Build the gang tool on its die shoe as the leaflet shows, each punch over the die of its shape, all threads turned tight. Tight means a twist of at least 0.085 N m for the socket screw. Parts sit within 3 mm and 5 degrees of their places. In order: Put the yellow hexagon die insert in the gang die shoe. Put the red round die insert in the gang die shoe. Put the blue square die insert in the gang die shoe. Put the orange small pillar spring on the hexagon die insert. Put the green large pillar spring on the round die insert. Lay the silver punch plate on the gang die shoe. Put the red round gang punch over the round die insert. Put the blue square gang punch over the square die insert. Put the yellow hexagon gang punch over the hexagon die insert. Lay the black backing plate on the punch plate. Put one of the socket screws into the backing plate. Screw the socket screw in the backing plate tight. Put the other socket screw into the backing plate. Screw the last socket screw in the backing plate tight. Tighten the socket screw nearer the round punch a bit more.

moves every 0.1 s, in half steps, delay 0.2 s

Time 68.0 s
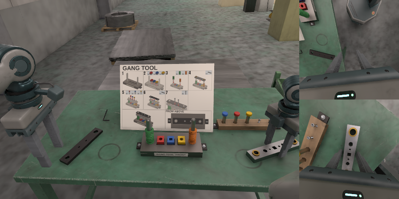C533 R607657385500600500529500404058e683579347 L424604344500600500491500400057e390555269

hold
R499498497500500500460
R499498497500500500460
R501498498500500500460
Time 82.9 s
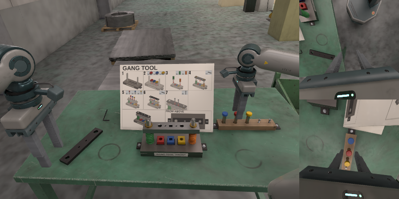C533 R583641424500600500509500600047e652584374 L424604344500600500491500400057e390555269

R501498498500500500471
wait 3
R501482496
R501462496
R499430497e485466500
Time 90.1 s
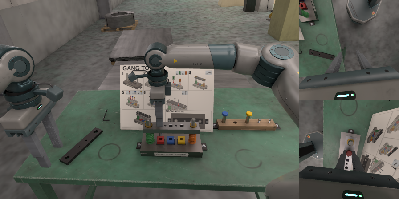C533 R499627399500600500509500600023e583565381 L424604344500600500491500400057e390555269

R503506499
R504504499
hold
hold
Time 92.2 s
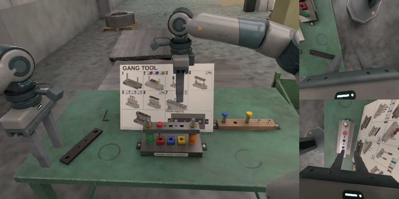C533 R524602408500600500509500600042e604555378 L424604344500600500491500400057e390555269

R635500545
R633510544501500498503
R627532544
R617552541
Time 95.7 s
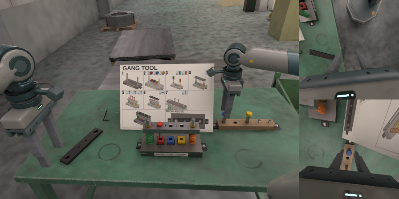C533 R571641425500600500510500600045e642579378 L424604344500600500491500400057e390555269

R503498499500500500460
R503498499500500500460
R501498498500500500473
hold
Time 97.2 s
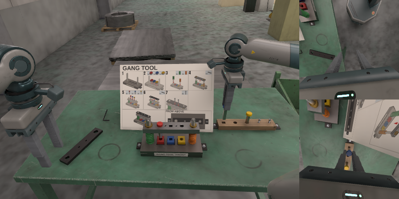C533 R570626424500600500510500600023e640572377 L424604344500600500491500400057e390555269

R424396463
R405418455
R390438449
R381460444e406464504
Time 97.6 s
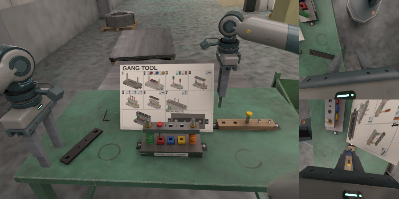C533 R558608419500600500510500600023e629561377 L424604344500600500491500400057e390555269

R378476442e403470503
R378490442e403476503
R380496443
R387502445
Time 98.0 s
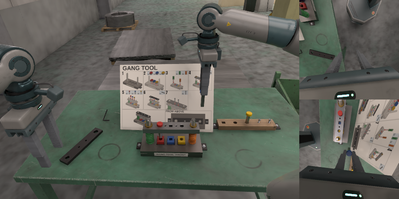C533 R536603410501600500510500600023e613555378 L424604344500600500491500400057e390555269

R398506451
R413512458
R427518464
R448524473
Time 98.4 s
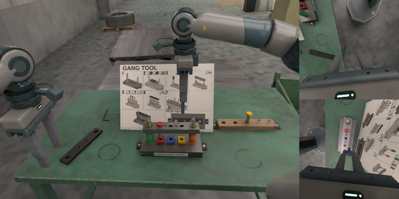C533 R518604402501600500510500600023e597554378 L424604344500600500491500400057e390555269

R464528480
R483526488
R494524494
R501518498
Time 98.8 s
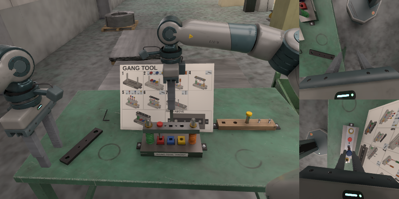C533 R510609398500600500510500600023e591555378 L424604344500600500491500400057e390555269

R503512499
hold
hold
hold
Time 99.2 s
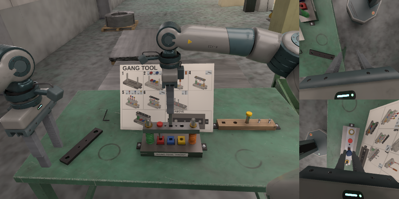C533 R509612398500600500510500600023e592557379 L424604344500600500491500400057e390555269

hold
hold
R504498499
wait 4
R503502497
R503506497
R504510499
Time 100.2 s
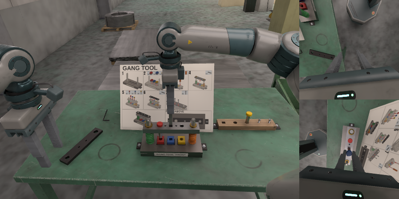C533 R510612398500600500510500600023e592557379 L424604344500600500491500400057e390555269

R504510499
R503512499
R503512499
R503512499
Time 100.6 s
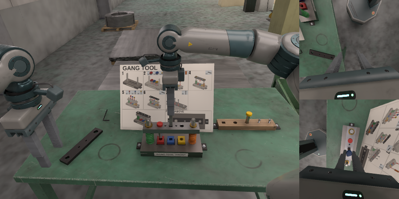C533 R510614398500600500510500600023e592558380 L424604344500600500491500400057e390555269

R503512499
R503512499
R503512499
R503512497
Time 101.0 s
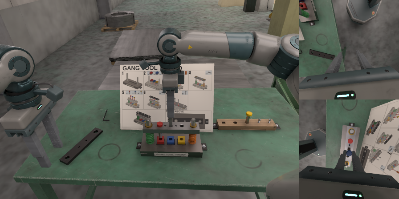C533 R510616398500600500510500600023e592559380 L424604344500600500491500400057e390555269

R503510497
R503510499
R503510499
R503512499
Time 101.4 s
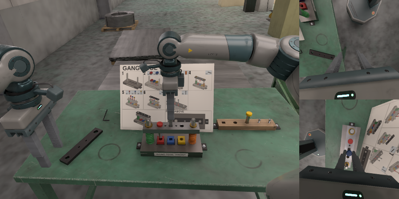C533 R510619398500600500510500600023e593560381 L424604344500600500491500400057e390555269

R503512499e497504501
R503512499e500504500
R503510499
R503510499
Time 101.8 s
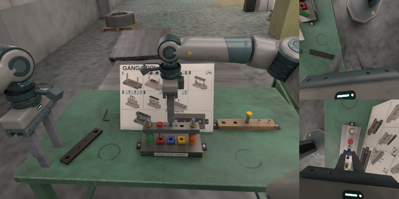C533 R510621398500600500510500600023e593561381 L424604344500600500491500400057e390555269

R503510499
R503512499
R503512499
R503512499
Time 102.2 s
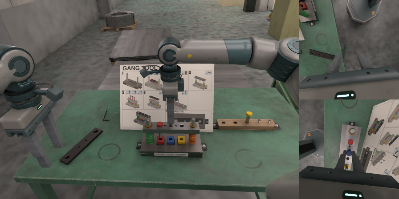C533 R510623398500600500510500600023e593562381 L424604344500600500491500400057e390555269

R503512499
R504512499
R504512499
R504512499
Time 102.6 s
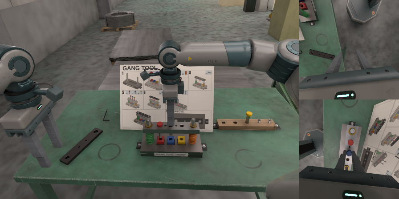C533 R510626398500600500510500600023e593563382 L424604344500600500491500400057e390555269

R503510499
R503510499
R503508499
hold
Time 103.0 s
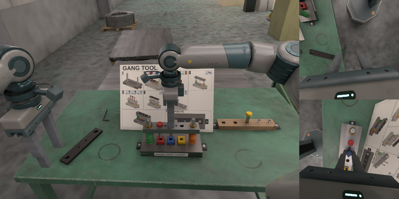C533 R510628398500600500510500600023e594565382 L424604344500600500491500400057e390555269

hold
hold
R503498499500500500513
hold
hold
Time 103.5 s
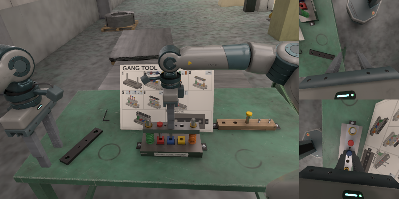C533 R510629398500600500510500600023e594565383 L424604344500600500491500400057e390555269

hold
R503496499 L502500501
R504482499 L501506511500492500500
R506460500 L498516527500484500500
R516432503 L495530549500474500500
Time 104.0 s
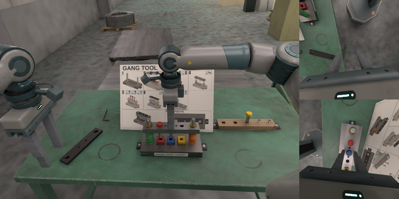C533 R510629398500600500510500600036e593565382 L424604344500600500492500400057e390555269

R530412505 L491544568502464501500
R558408514 L487556586502454501500e518496569
R585418523500500500503 L486562598502448501500e523496579
R612444531 L486566605502444501500
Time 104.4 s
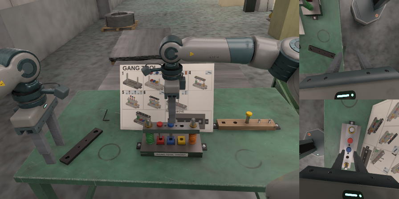C533 R513618399500600500510500600036e597559380 L423610353500600500508500400057e392555277

R628470534 L485568606501442503500
R633494536e607510494 L485568608501442503500
R633508536 L483568608502442501500e526538598
R633518536 L483568606504444501500
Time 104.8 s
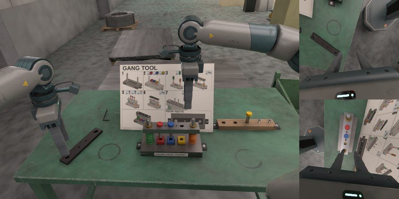C533 R531609404500600500510500600039e614558379 L420622371500600499540499409057e397556292

R631522535500500500504 L485568600504446501500
R631524535 L487564593504450501500
R633524536 L489558582502454501500
R631526535 L490552572504462501500
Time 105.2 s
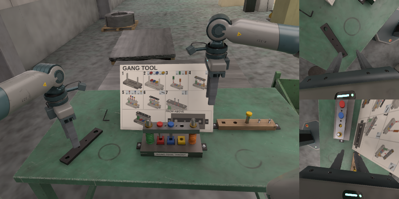C533 R554612411499600500510500600043e633562376 L417634389500600499568499427057e402562308

R630528533e583534476 L491546560504468501500
R622532532e575532475 L493538548504474501500
R612536529501500498503 L495532536502480501500
R597542524 L497524524502486501500
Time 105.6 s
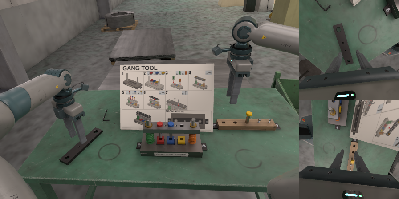C533 R576617417499600500510500600043e649569372 L415643402500600500583499444057e407568318

R579546521 L498518514
R558548514 L498510506
R539546508
R520540502
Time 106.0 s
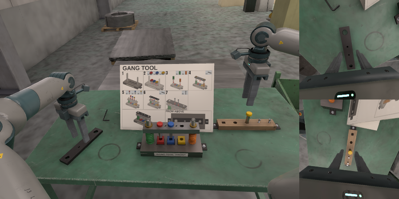C533 R592624421500600500510500600046e658575368 L415648406500600500587500451057e409570321

R508534501
R503522499
R501514498
R501508498
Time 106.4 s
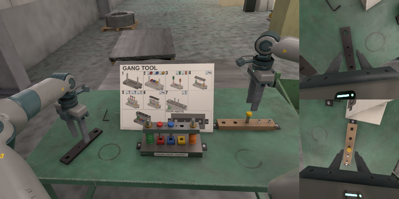C533 R596631422500600500510500600046e661578368 L415648406500600500587500451057e409570321

hold
hold
hold
hold
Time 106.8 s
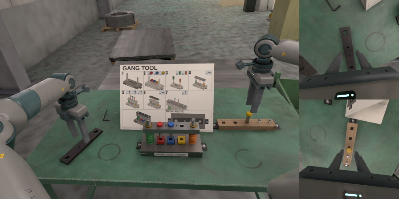C533 R596633422500600500510500600046e661579368 L415648406500600500587500451057e409570321

hold
R497496497 L499498496
hold
hold
R499498497 L499498497
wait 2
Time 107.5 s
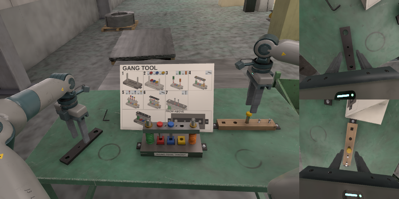C533 R596633422500600500510500600046e661579368 L414648406500600500587500451057e409570321

hold
R499512497
R501524498
R501534498
R501534498
R501528498e499506502
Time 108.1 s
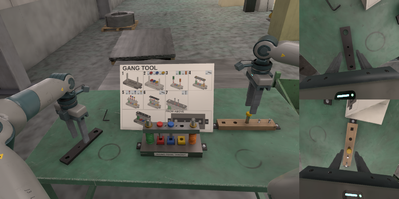C533 R596636422500600500510500600046e661580368 L414648406500600500587500451057e409570321

R501520498e497504503
hold
R501504498
hold
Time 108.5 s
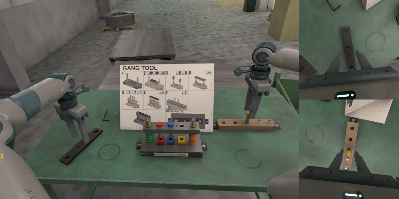C533 R596641422500600500510500600046e661581368 L414648406500600500587500451057e409570321

R501500498500500500460
R501498498500500500460
R499498497500500500466
hold
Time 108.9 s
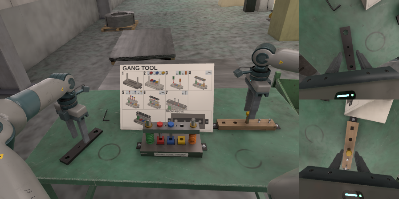C533 R596641422500600500510500600023e661581368 L414648406500600500587500451057e409570321

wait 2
R501480498
R501460498
R497430497
R492406493
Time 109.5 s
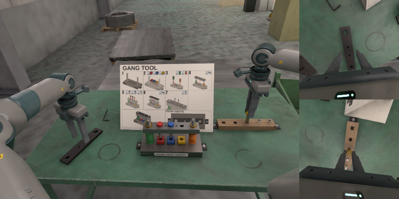C533 R596640422500600500510500600023e661581368 L414648406500600500587500451057e409570321

R480386490
R467378485e458440508
R448380479e446436510
R431388474e434424509
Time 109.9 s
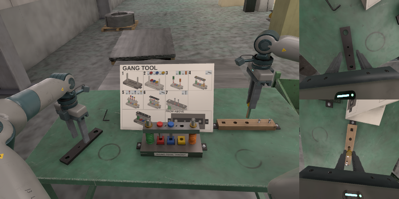C533 R594624422500600500510500600023e657573368 L414648406500600500587500451057e409570321

R412406468e427422506
R398422464e420428508
R387442458e416444513
R380456456e411456516
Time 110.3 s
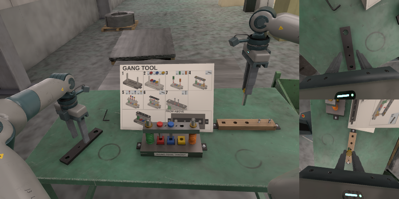C533 R582606418500600500510500600023e646560369 L414648406500600500587500451057e409570321

R376470454e409466517
R374476454e405470516
R374480454e403472515
R375484452e400474512
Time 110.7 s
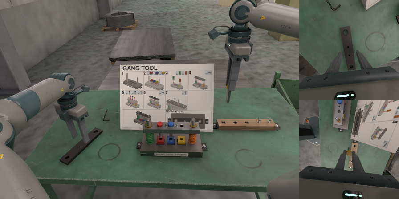C533 R561599411501600500510500600023e631552372 L414648406500600500587500451057e409570321

R376490454e398480510
R380500456e399486508
R391512459
R405526463
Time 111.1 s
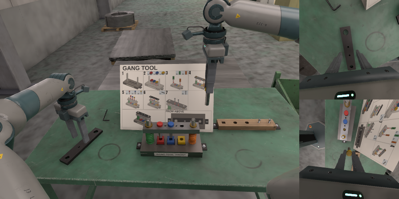C533 R539597403501600500510500600023e614548373 L414648406500600500587500451057e409570321

R427538471
R448548479
R471548487
R487544494
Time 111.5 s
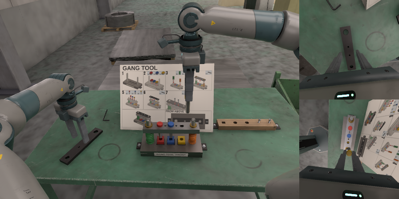C533 R523602398501600500510500600023e603549375 L414648406500600500587500451057e409570321

R497534497
R501526496
R503518497
R503510499
